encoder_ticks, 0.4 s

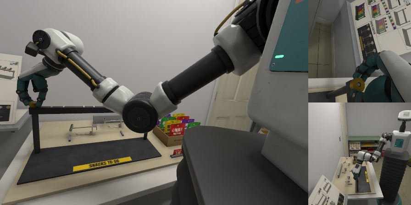R joints 38 9 87 8 -88 1, 608 -292 1062, 0 0 -100, 100 -3 0, 19, tips 16 31 124, 24 65 125, 6 67 125, -10 42 56, -22 42 51. Torso joints 454. Base. Camera 205 145 1230, 2 -97 -24, -99 -5 14
2484,2152,3035,2142,1049,2057,19,16,31,124,24,65,125,6,67,125,-10,42,56,-22,42,51,454,0,0,2048

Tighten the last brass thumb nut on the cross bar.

2485,2116,3023,2016,1047,2174,5,17,60,112,21,49,119,5,49,117,-10,43,56,-21,41,51,454,0,0,2048
